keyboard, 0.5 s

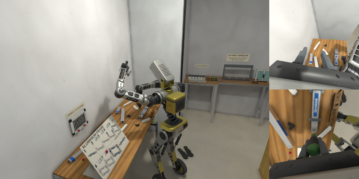R 2 875 1616, 0 100 0, 100 0 -8, 28. L -131 521 1689, -4 62 79, 88 39 -27, 48. Base. Camera 1061, -2 39 92, 100 6 0

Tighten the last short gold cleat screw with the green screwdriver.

R> e24 x28
